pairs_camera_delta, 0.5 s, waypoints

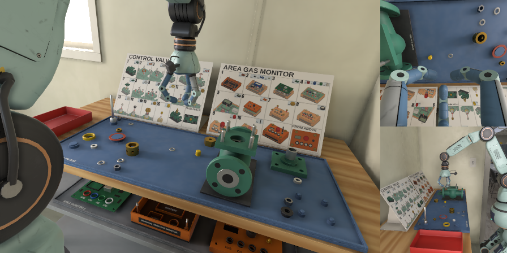R -24 -71 633, -6 91 40, -64 -34 69, 28, tips 0 -22 133, 19 11 132, -19 11 132. Base. Camera 1238, 6 -91 -41

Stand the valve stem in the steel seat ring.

position x=-156 y=-50 z=+97 rotation rx=+0.2 ry=-0.2 rz=+0.4 grip=+1 thumb thumb_x=+0 thumb_y=-1 thumb_z=+0 index index_x=+0 index_y=+0 index_z=+0 middle middle_x=+0 middle_y=+0 middle_z=+0
